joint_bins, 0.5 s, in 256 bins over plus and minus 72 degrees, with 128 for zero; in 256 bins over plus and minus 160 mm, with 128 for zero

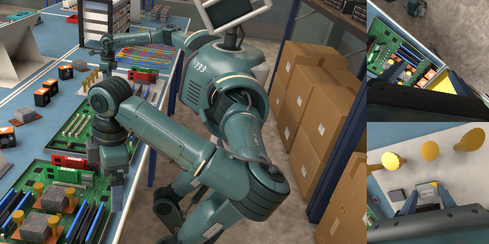R joints 75 75 -86 73 -91 79 10, 442 -551 25, 0 0 -100, -21 -98 0, 51. L joints 103 85 -82 114 -80 108 -134, 351 408 219, 0 0 -100, -26 97 0, 110. Torso joints 369. Base. Camera 312 913 679, -16 -85 -50, -99 12 12

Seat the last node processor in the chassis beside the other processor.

134 130 131 137 126 137 123 105 128 128 128 128 128 128 128 255 128 128 128 128
